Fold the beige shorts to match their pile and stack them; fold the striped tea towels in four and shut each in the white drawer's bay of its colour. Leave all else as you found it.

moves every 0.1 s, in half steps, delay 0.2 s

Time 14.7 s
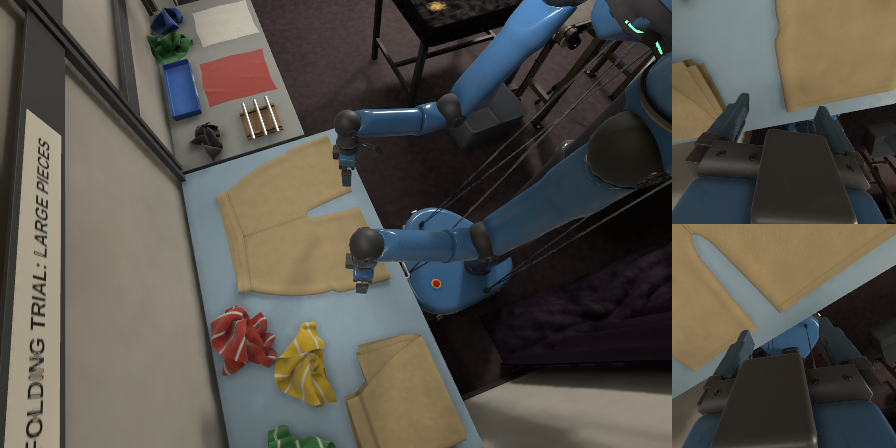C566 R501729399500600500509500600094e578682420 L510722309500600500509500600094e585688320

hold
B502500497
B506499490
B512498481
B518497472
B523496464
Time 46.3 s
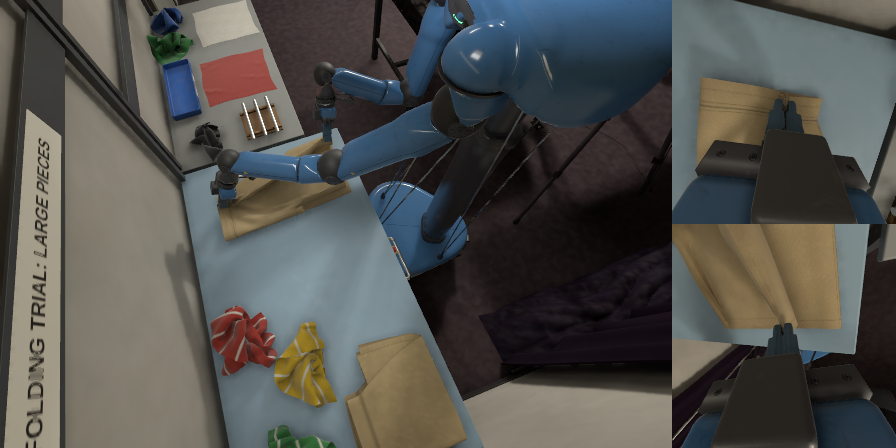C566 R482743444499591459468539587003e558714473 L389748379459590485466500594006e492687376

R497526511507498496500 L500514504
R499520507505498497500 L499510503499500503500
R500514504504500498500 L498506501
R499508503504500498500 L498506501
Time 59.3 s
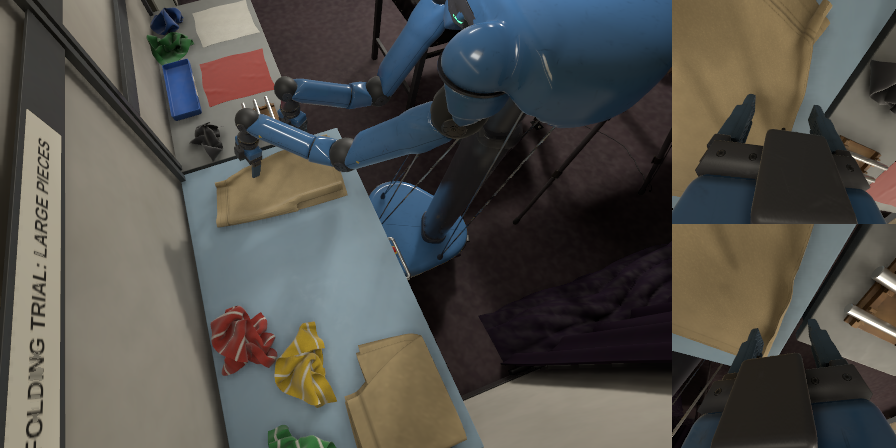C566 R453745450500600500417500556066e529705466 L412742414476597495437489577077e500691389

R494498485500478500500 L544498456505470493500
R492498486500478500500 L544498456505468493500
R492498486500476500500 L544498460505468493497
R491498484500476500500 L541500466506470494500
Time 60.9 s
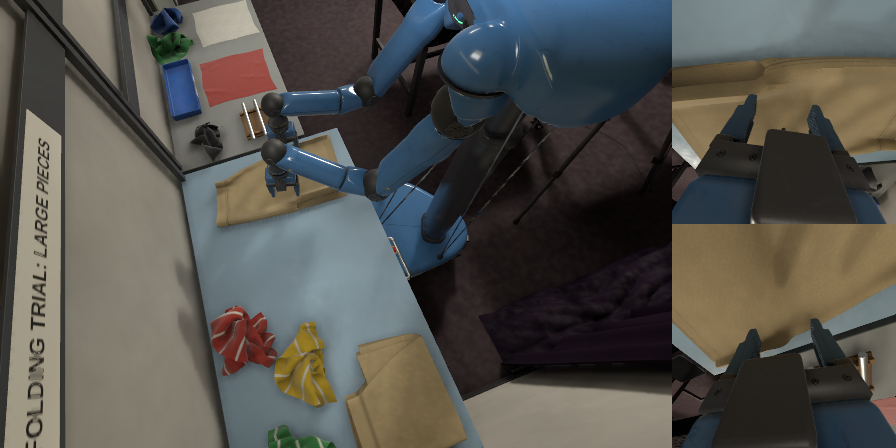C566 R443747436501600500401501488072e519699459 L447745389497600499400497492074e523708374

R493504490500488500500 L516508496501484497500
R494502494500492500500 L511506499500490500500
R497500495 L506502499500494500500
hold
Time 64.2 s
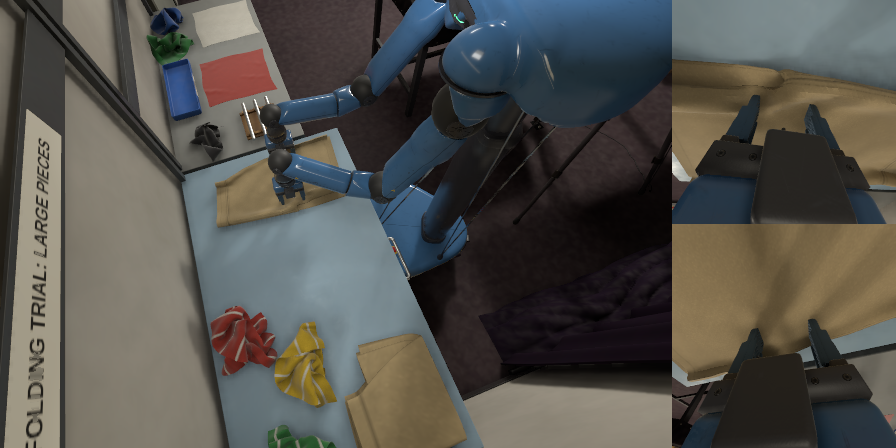C566 R440755433500600500403500477066e516696457 L451755388500600500403500477066e528710373

hold
R500508500
hold
R500508500500500500494 L499506498499500498494
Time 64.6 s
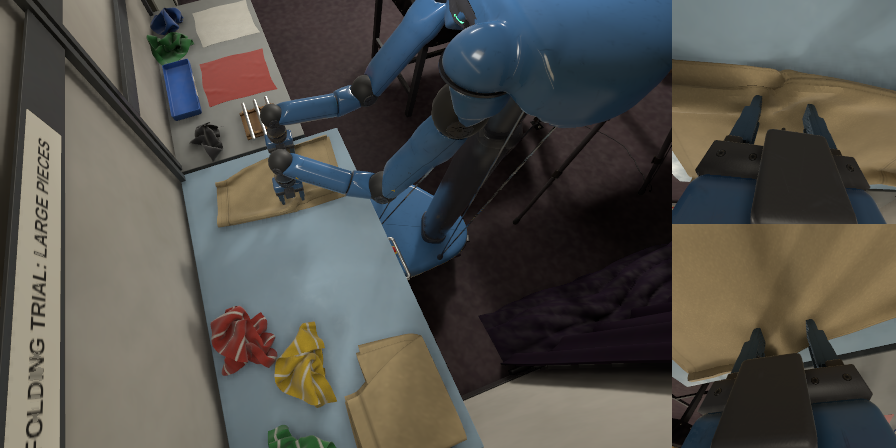C566 R440755433500600500403500477060e516696457 L451755388500600500403500477060e528710373

hold
R500506500500500500494 L500508500500500500494
hold
R500508500500500500494 L500506500502500499494
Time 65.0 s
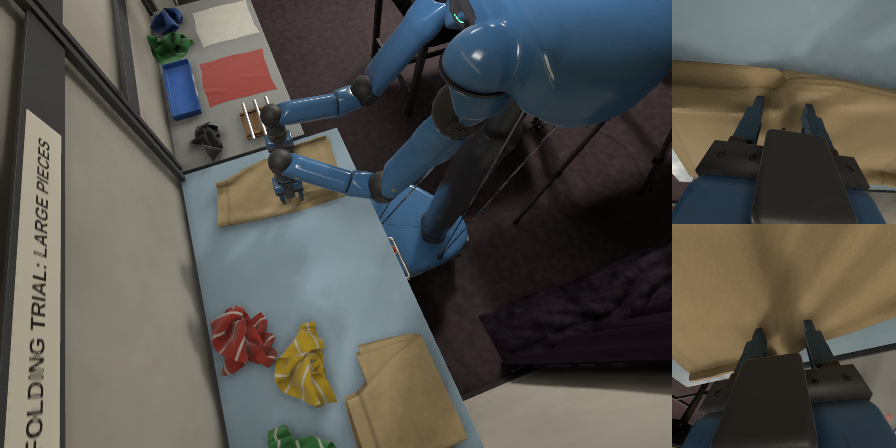C566 R440755433499600500403499477050e516696457 L451755388500600500403500477050e528710373

hold
R501508502499500498494 L499506498500500500494
hold
R500506500500500500494 L500508500499500498494
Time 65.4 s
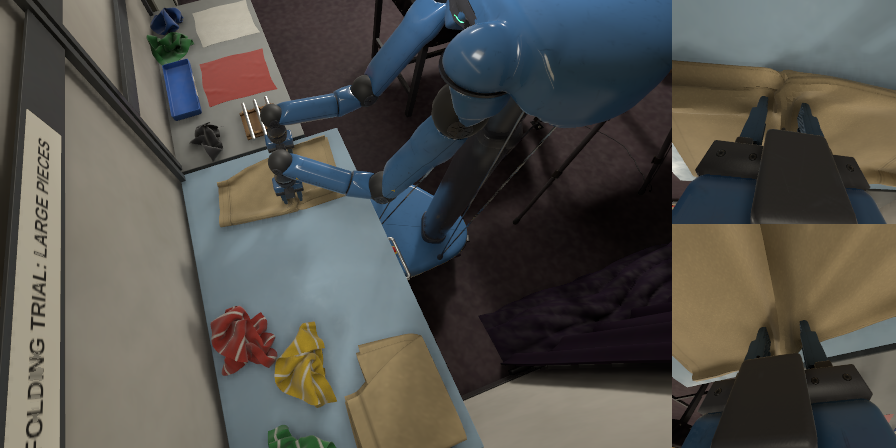C566 R440755433499600500403499476039e516696457 L451755388500600500403500477039e528710373

hold
R500508500502500499494 L499506498500500500493
hold
R501508502500500500493 L500508500500500500494
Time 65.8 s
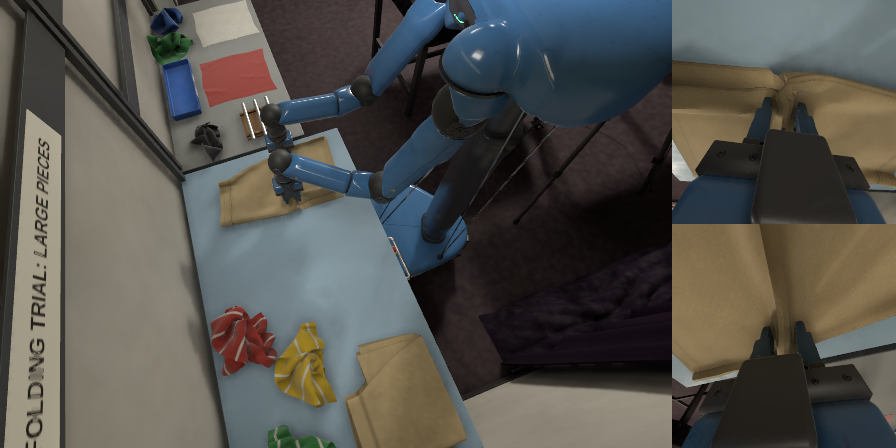C566 R440755433499600500403499476029e516696457 L451755388500600500403500477029e528710373

hold
R501508502501500497495 L500508500499500498492
hold
R501510502500500500492 L500508500499500498493
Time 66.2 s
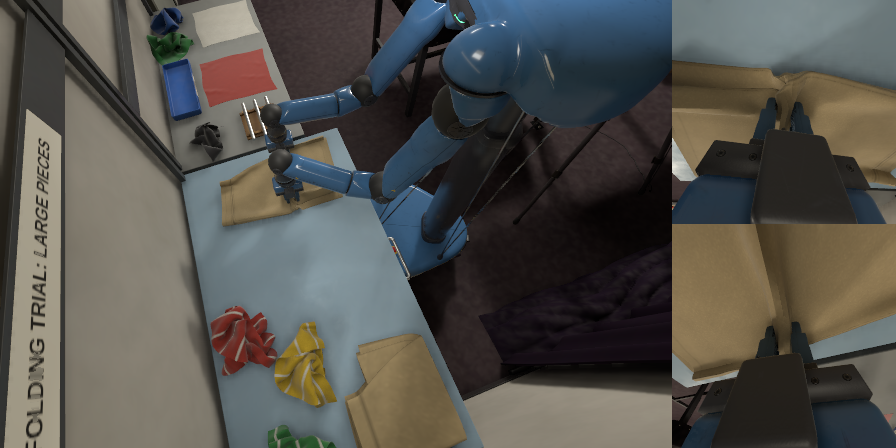C566 R440755433499600500403499476019e516697457 L451755388500600500403500477019e528710373

hold
R503510501501500497493 L502508499500500500493
R503510501501500497493 L502506499500500500493
R503510501501500497493 L499508498499500498494
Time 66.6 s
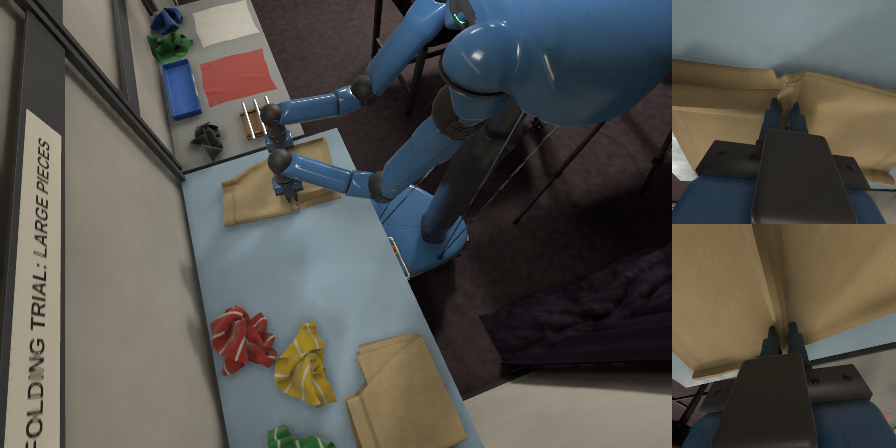C566 R440755433499600500403499476013e516697457 L451755388500600500403500477012e527710373

R503510501501500497493 L499508498501500497494
R503510501501500497494 L500508500500500500494
L500508500500500500500
L502508499500500500495
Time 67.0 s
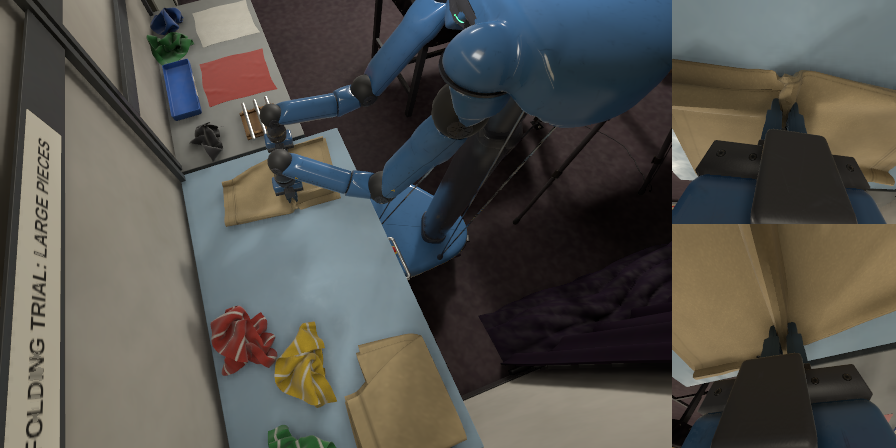C566 R440755433499600500403499476013e516696457 L451755388500600500403500477011e527710373

L502506499
L502506499499500498495
L502508499499502498495
hold
L502506499
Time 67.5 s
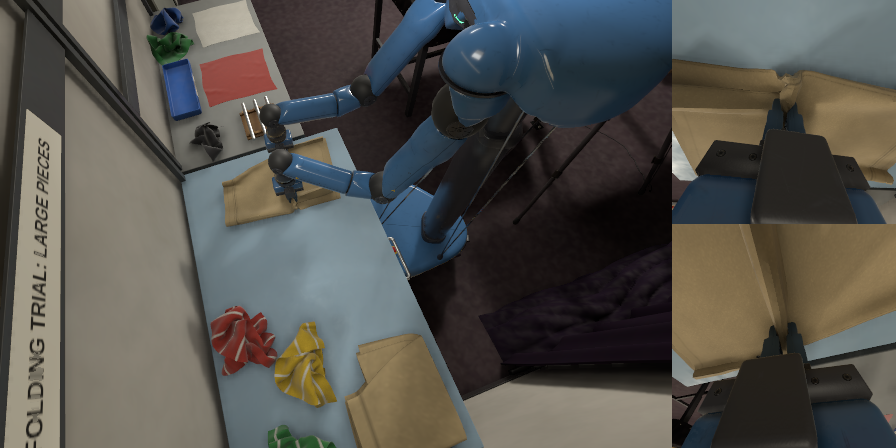C566 R440755433500600500403500477013e516696457 L451755388500600500403500477009e528710373

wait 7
R503506501 L502504499
R503496501e503490501 L502494499e500486500
R503482501500500500500e503474501 L502478499e500470500
R503464501e503462501 L500462500e500460500
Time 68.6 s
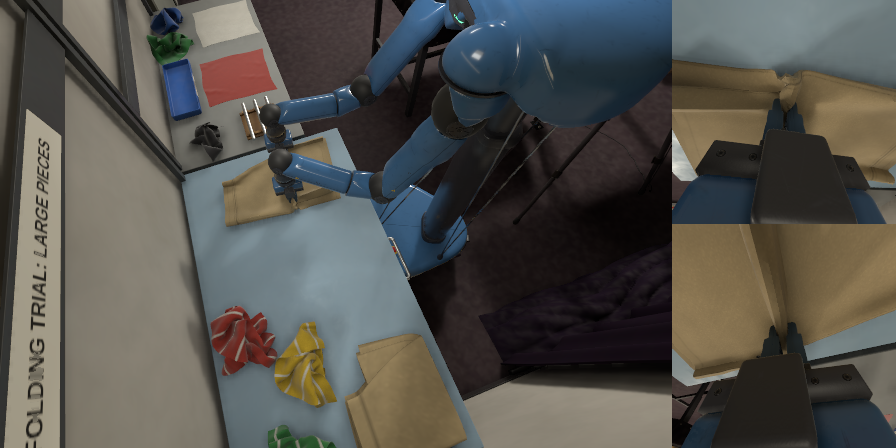C566 R440755433500600500403500477013e516696457 L451755388500600500403500477009e528710373

R503450501e500458500 L502450499e497458499
R501446502e500458500 L502446499e497458499
R500454500e498458501 L500454500e498458501
R500460500e499458498 L500460500e498458501
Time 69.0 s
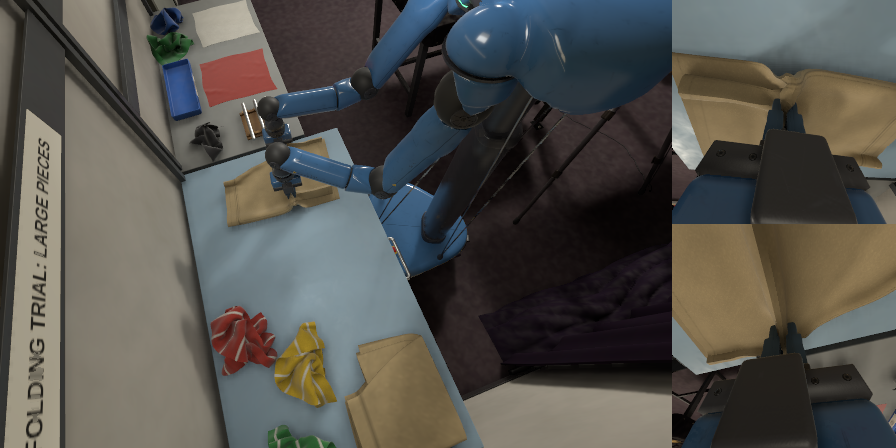C566 R440746433500600500403500476012e516689457 L451746388500600500403500478009e528702373

R500460500e500458500 L500458500e500458500
R500460500e500458500 L500458500e500458500
R501458502e500458500 L500458500e500458500
R501456502e500458500 L502456499e500458500
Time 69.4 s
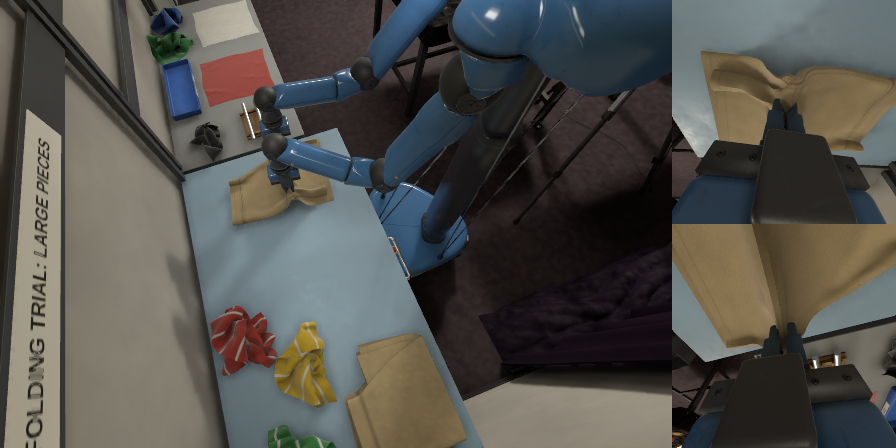C566 R440737433500600500403500477012e516680457 L451736388500600500403500478009e528693373

R500458500e500458500 L502458499e500458500
R500462500e499458498 L502462499e500460500
R500468500e500460500 L500468500e500460500
R500480500e500468500 L500480500e502470499
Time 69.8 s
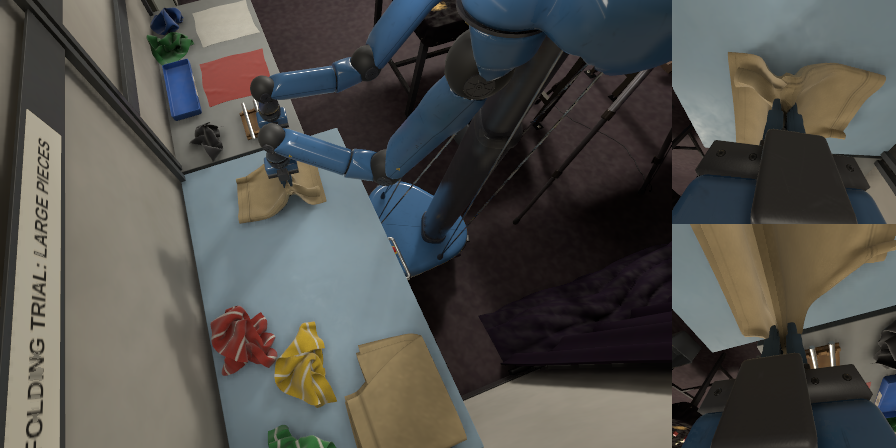C566 R440727433500600500403500477012e516670457 L451727388500600500403500478009e528683373

hold
hold
hold
hold
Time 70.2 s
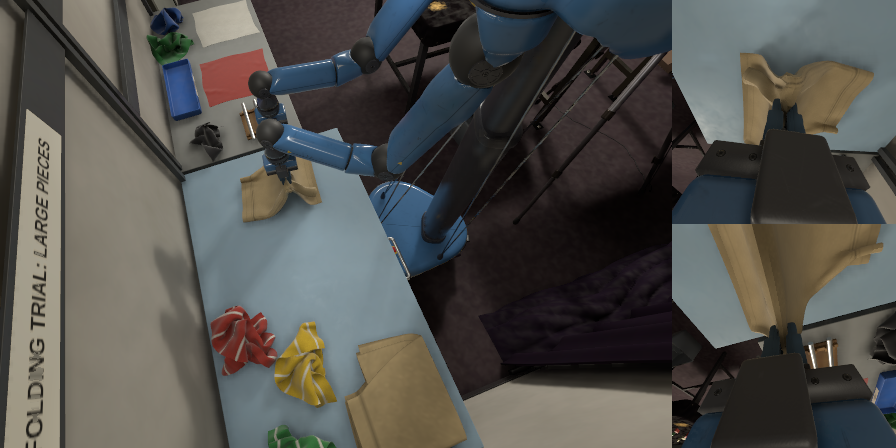C566 R440724433500600500403500477012e516664457 L451724388500600500403500478009e528677373

hold
hold
R503488501 L502490499
R503478501499500503500 L502478499499500503500
R503464501498500505500 L502464499498500505500
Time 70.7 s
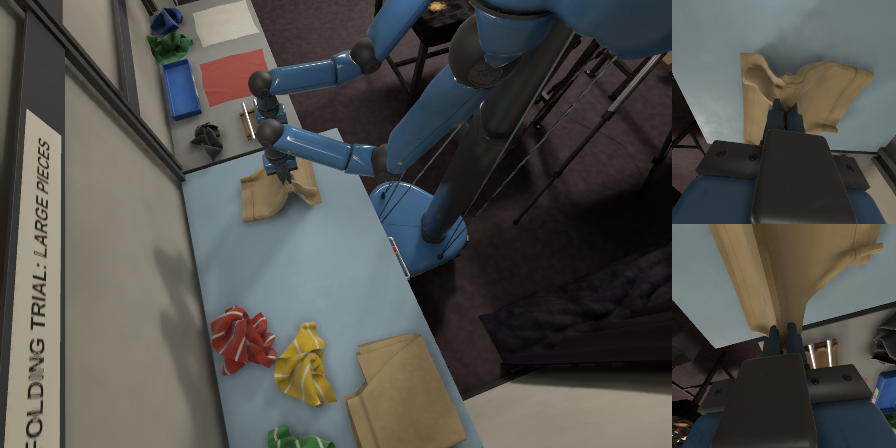C566 R440724433500600500403500477012e516664457 L451723388500600500403500478009e528677373

R503452501498500508500 L502454499498500508500
R503444501499502510500 L502446499497500511500
R503442501499502512500 L504442500498500513500
R503444501498500513500 L503444501498500513500
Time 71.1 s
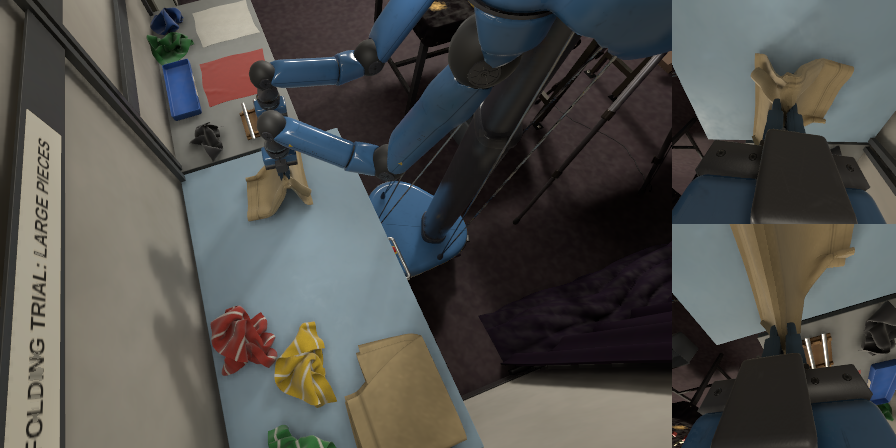C566 R440715433495600498403494477011e519666458 L451715388495600499403495477009e529678373

R505446502498500513500 L502448499496500514500
R506450503498502513500 L503452501496500514500
R506456503499504514500 L503456501499502514500
R507458505499504514500 L501458502500504516500
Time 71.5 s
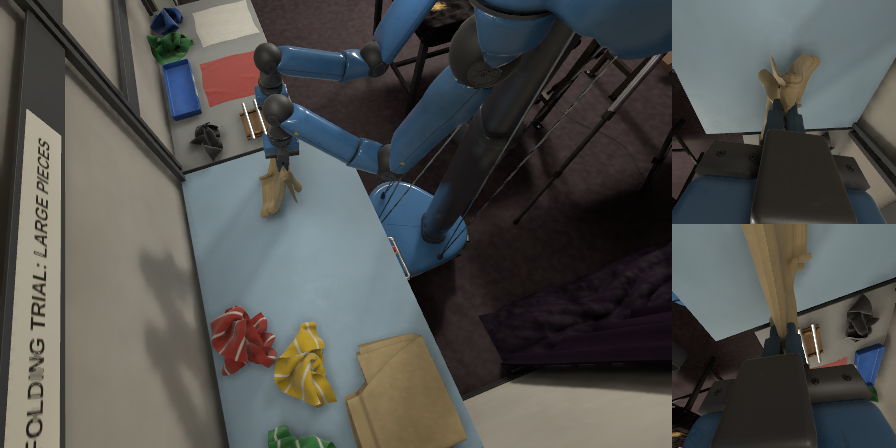C566 R441703433485599496404484478010e522668459 L451703388485599496404484478009e530678373

R512458505500506516500 L504458503498506517500
R515460508498508517500 L505460504496506518500
R518464508498508517500 L504464507496508518500
R521468509498510517500 L504466507498510517500
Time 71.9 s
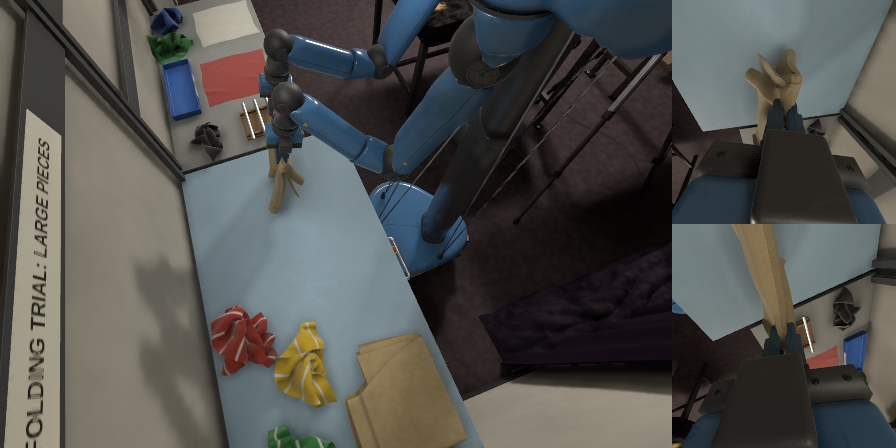C566 R443693434473596496406472482010e527671460 L452694389473596496406472481008e533679373

R521470509498510517500 L506470506498512517500
R519476510498510517500 L504474507497510515500
R518482508499510514500 L504480507497508515500
R513486507499506510500 L503486505497506511500
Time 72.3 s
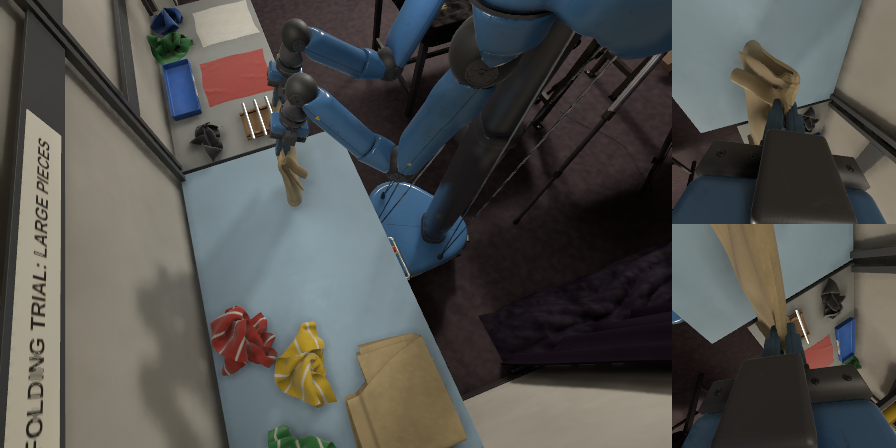C566 R447687436460592496409460489010e534675461 L452687390460592497409460489008e537680373

R506492503499504507500 L501492502498504508500
R504496503 L500496500
hold
hold
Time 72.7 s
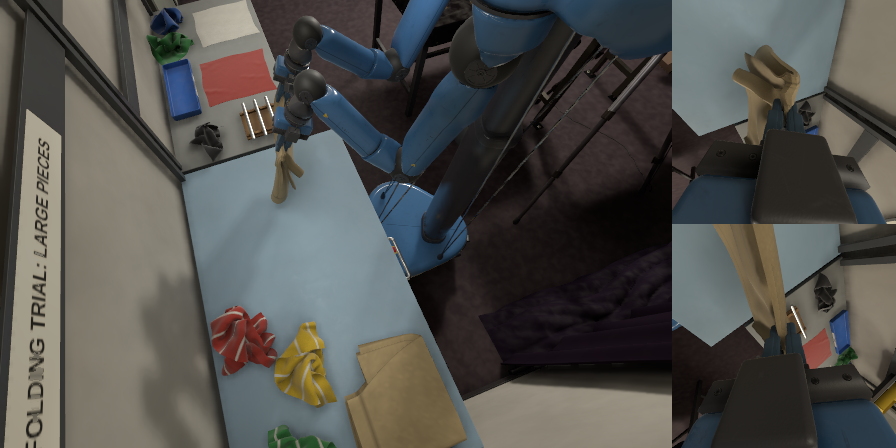C566 R450684438453588497412453494010e539677463 L453684391453588497412453493008e540681373

hold
hold
hold
hold
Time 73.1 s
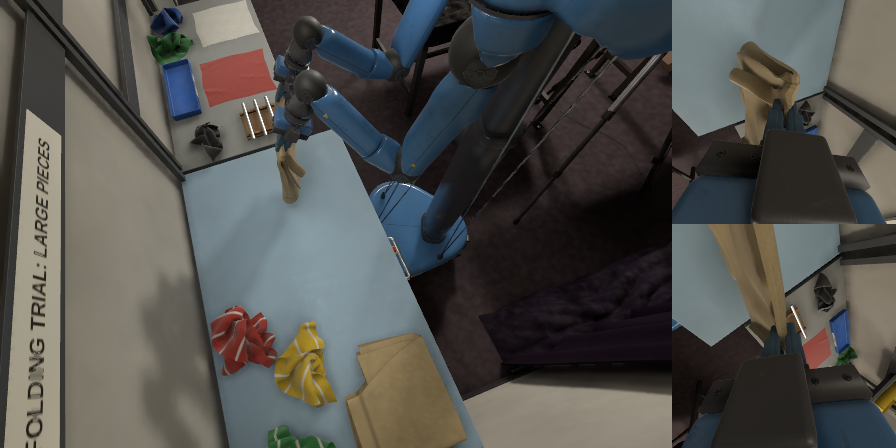C566 R450684438454589497412453494010e539677463 L453684391453588497412453493008e540681373

B499503503
B496508508
B494513513
B492518517
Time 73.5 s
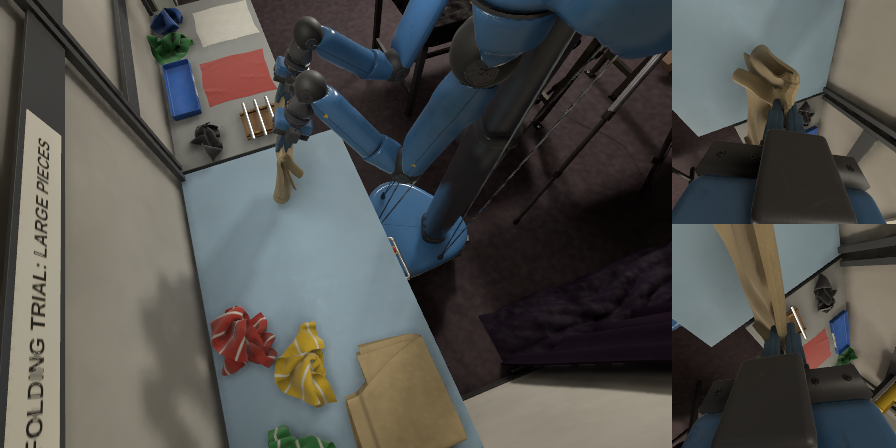C566 R450684436454589497412454494010e539677462 L453684390453588496412453493008e541681372

B490522521
B487526525
B485529529
B484533532
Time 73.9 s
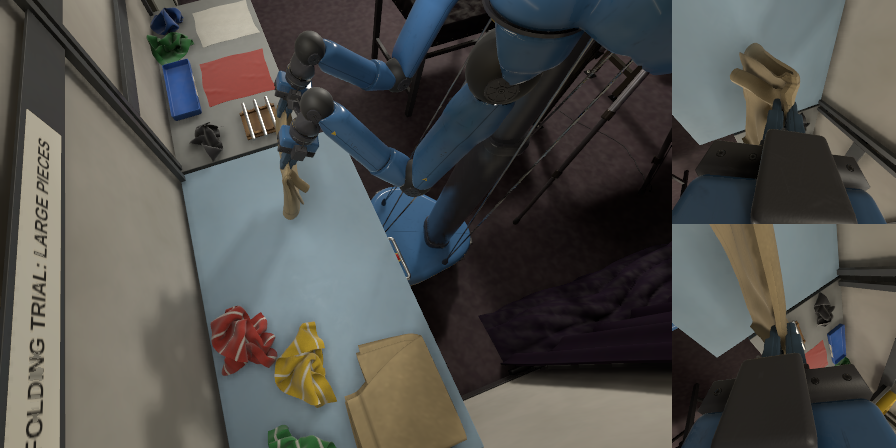C566 R452684419454589494412454488010e540677452 L458684373454588494412453488008e546681362

B483536536
B481539539
B479541541
B478543542
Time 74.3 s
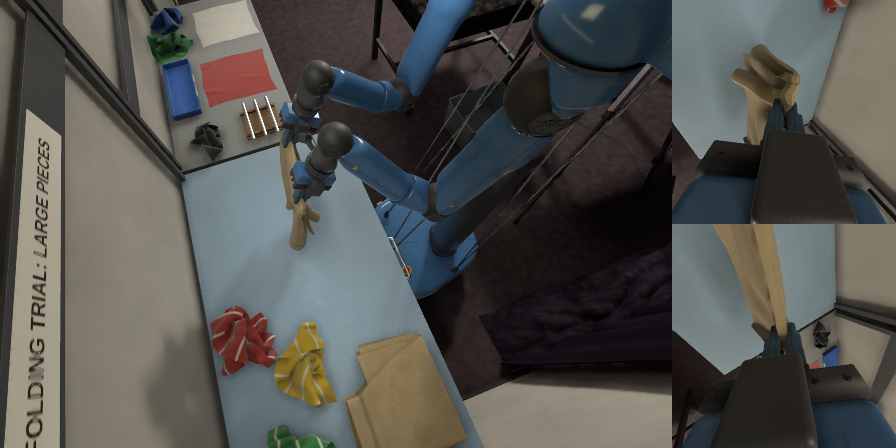C566 R459684390455589489414454479010e542677433 L470684345455588489414453479008e557681344

B478544544
B477545545
B477546546
B477547546
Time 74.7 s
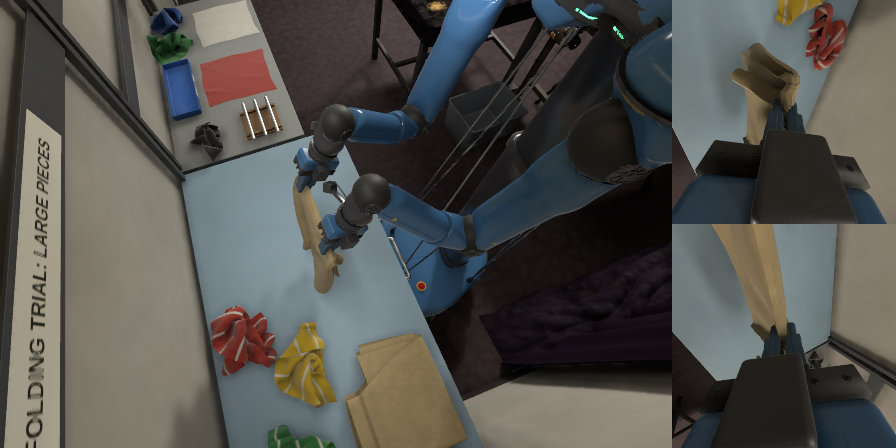C566 R472684353457589484417454468010e549677407 L489684310457588483418453467008e575681321

L502498499500500500500 B477546546
B477545546
B478544544
B479543542
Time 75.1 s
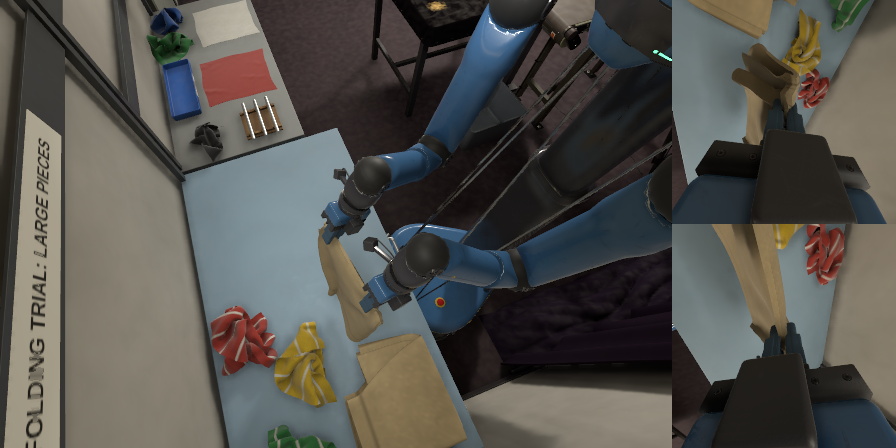C566 R491684317459589478423454456010e560677381 L514685276460589477423454456008e598681300

B480540540
B481538537
B483535535
L499498503 B485532532
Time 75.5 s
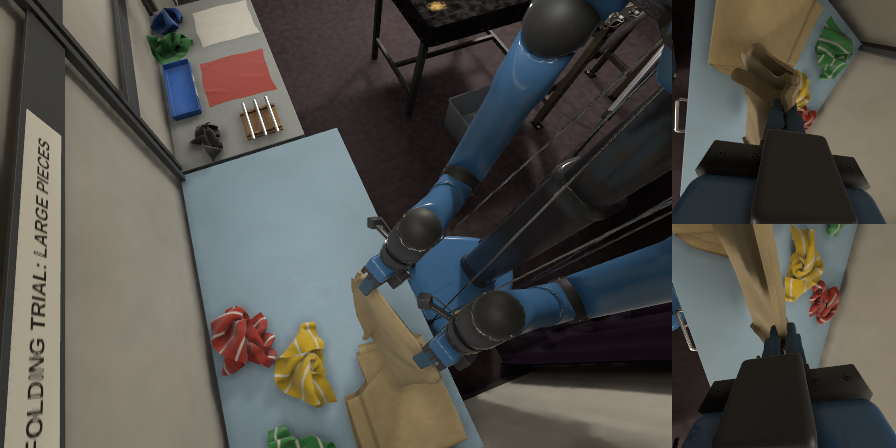C566 R513684286462589473429453447010e573677359 L541684249463589472429453447008e621681283

B486528528
B488524523
B491520519
B493516516
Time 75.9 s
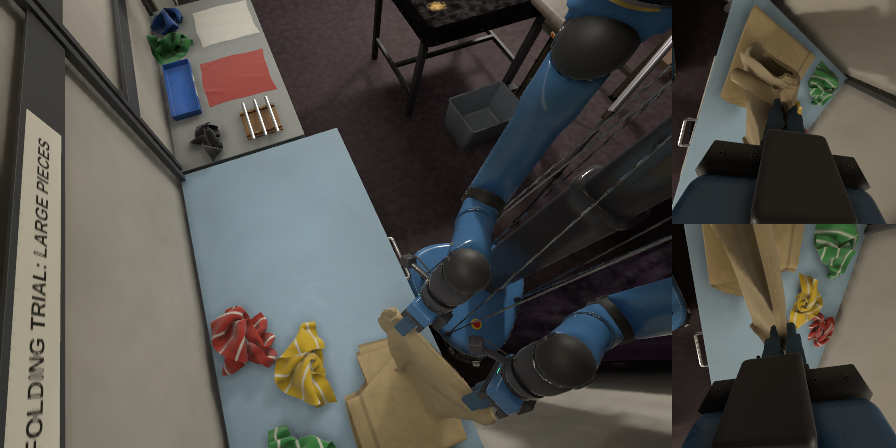C566 R531684266465589469434454440010e584677343 L562684232465589469435453440008e641681273

B495511511
B497506506
hold
hold
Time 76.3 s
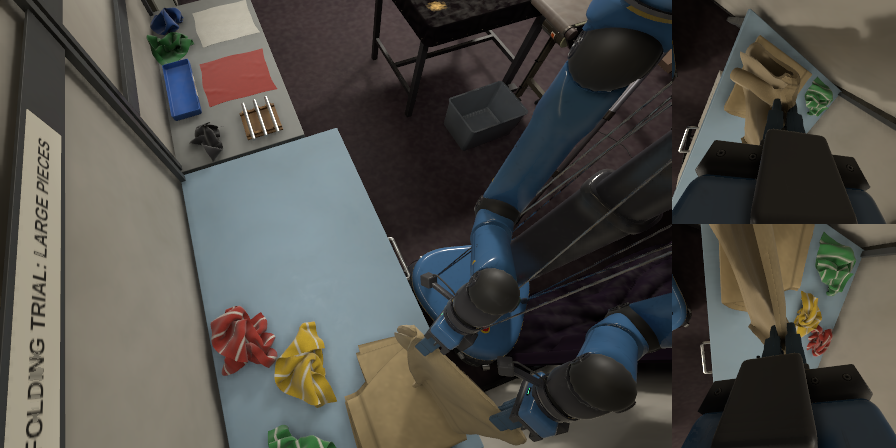C566 R540684258466588468437453438010e591677336 L573684225467588467437453438008e650681268

hold
hold
hold
hold
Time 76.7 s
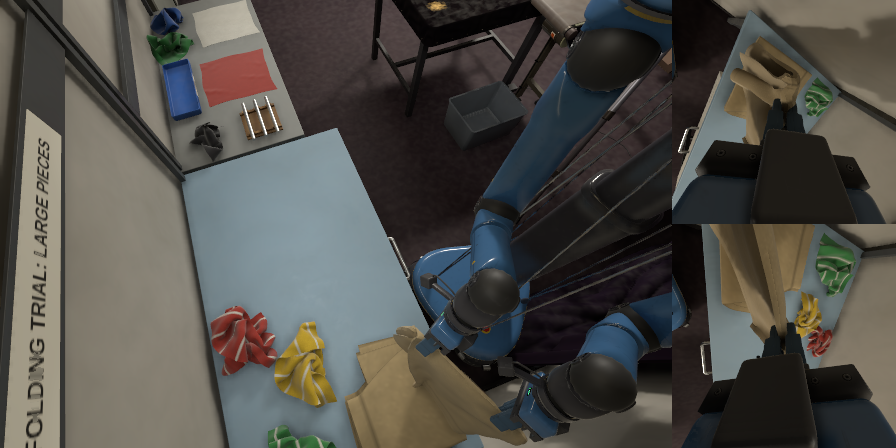C566 R540684258467589467437453438010e591677335 L572684225467589467437453437008e651681268

hold
hold
hold
hold
